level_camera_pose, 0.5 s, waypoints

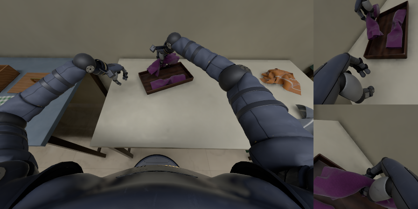R 24 443 623, -3 100 7, -38 -7 92, 0, tips 15 36 124, 24 50 125, 9 51 126, -10 43 56, -22 42 51. L -202 438 446, 5 100 7, -49 9 -87, 29, tips 15 -25 124, 23 -69 125, 6 -69 125, -10 -41 66, -21 -39 60. Base. Head 0 57. Camera 1401, 0 84 54, 100 0 0
R506611406497600507462493592000t500500500i500500500m500500500r500500500l500500500 L450610361505600507451509413029t500500500i500500500m500500500r500500500l500500500 B500500500 E500500

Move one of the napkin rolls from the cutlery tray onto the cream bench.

R508610400497600505442494581000t502521492i497490496m497489494 L450610361504600507451509413029i500501500
